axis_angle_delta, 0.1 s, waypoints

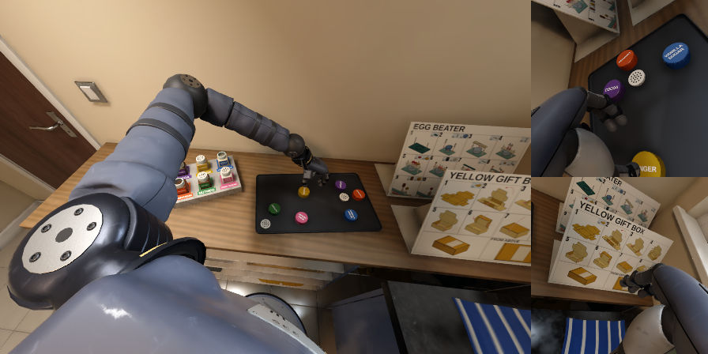R 379 -381 369, 0 0 -100, 100 0 0, 96, tips 15 -12 123, 21 106 124, 4 106 125, -13 107 122, -28 104 102. L 572 121 80, -1 1 -100, -70 72 1, 46, tips 15 -16 124, 24 -77 125, 7 -77 125, -10 -40 66, -22 -40 59. Base. Head 34 50. Camera 115 41 632, 53 35 -77, 55 -83 0

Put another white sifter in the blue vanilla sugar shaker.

right position: -0.1 0.1 0.1
left position: 3.0 -6.1 -1.1; rotation: -0.01 -0.04 -1.00 16.8; gripper: 4.7; thumb: 0.0 0.0 0.0; index: 0.0 0.0 0.0; middle: 0.0 0.0 0.0; ring: 0.0 0.0 0.0; little: 0.1 0.1 0.1
base: 0.0 0.0 0.0
head: -0.8 0.0
